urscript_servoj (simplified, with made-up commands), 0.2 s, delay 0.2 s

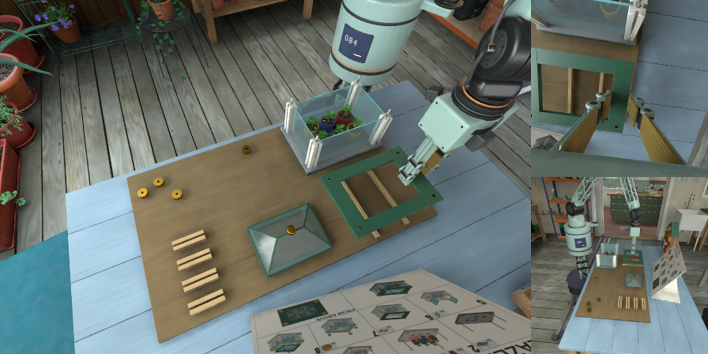R joints -38 41 114 1 25 -27, 583 438 92, 0 1 -100, -90 43 0, 38. Torso joints 167. Base. Camera 1099 393 680, -37 -34 -86, -66 75 -1
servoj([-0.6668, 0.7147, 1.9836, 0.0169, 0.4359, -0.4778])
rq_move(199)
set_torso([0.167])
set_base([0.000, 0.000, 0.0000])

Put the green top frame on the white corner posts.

servoj([-0.6486, 0.5405, 2.0072, -0.0031, 0.5906, -0.4789])
rq_move(213)
set_base([0.000, 0.000, 0.0001])
